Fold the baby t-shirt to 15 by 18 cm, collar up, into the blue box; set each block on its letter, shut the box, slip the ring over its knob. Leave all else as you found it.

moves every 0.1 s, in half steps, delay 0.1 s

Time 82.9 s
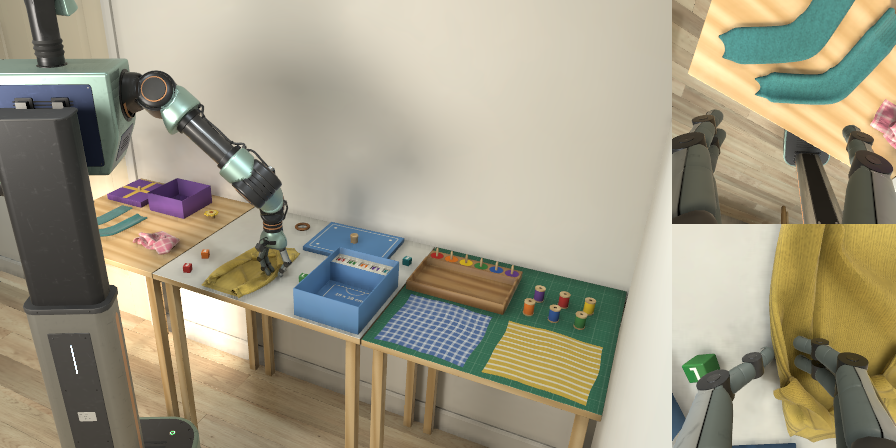C525 R457743673500600500412500547019t500481646i512517647m488518646e456641606 L273712740500600500600500504126t500575645i512426647m488426647e276661661

R494498502t500505500i500494500m500496500
R494498500t500505500i500494500m500496500
R494496500t500505500i500494500m500496500
R494496500t500505500i500494500m500496500
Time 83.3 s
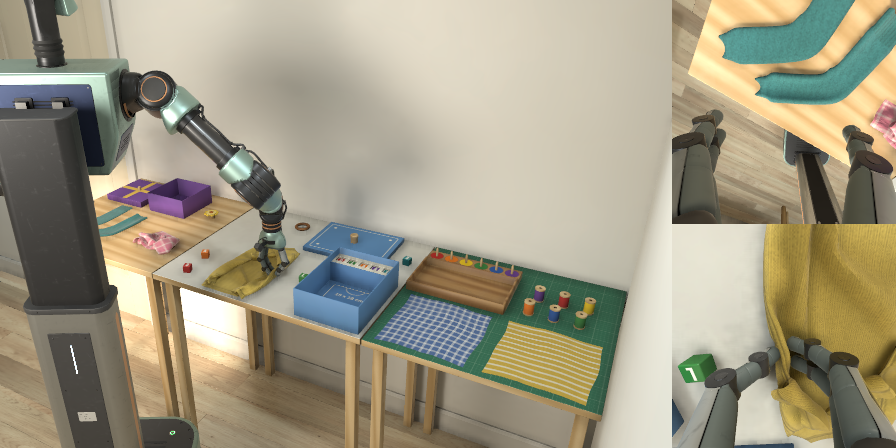C525 R456743674500600500412500547007t500488646i512510647m488513646e455642607 L273712740500600500600500504126t500575645i512426647m488426647e276661661

R496498499t500505500i500494500m500496500
Rt500505500i500494499m500496500
Rt500505500i500494499m500495500
Rt500506499i500494499m500495500
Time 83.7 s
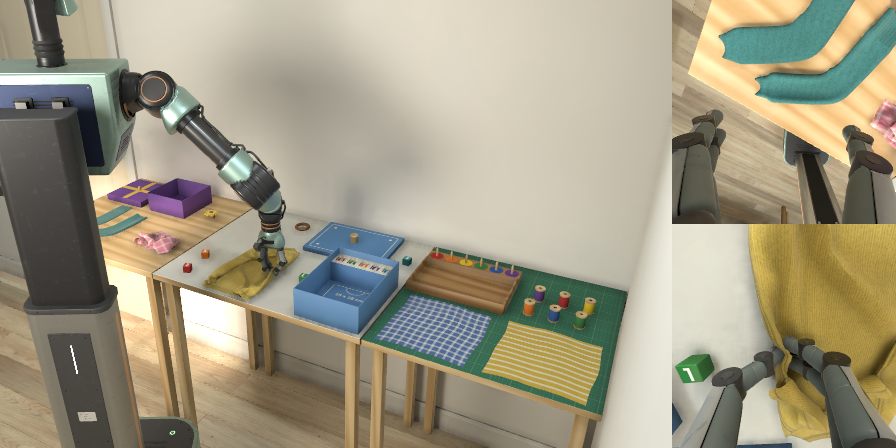C525 R455743674500600500412500547000t500492646i512506648m488509646e455643607 L273712740500600500600500504126t500575645i512426647m488426647e276661661

Rt500505499m500495500
Rt500502499i500497499m500494500
R499498498i500497498m500493499
Rt500508497i500493497m500495498
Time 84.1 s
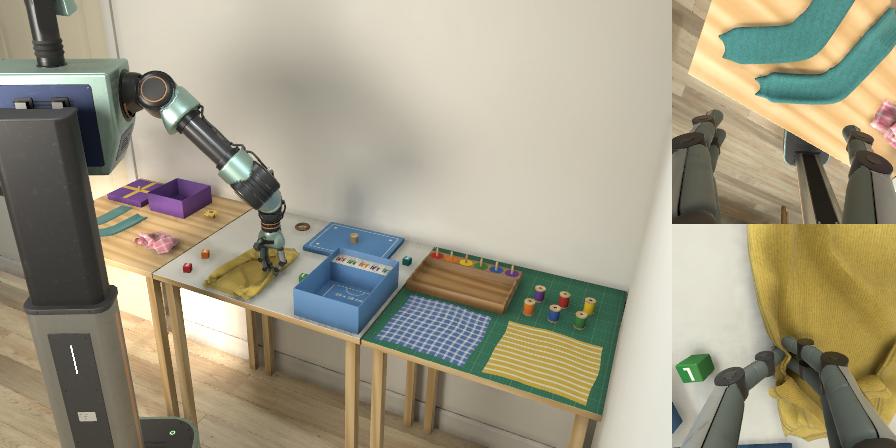C525 R455743674500600500412500547000t500492647i512505648m488506648e455643607 L273712740500600500600500504126t500575645i512426647m488426647e276661661

Rt500517492i500486494m500489494
Rt500525486i500480490m500483490
Rt500527484i500478488m500480489
Rt500527484i500478488
hold
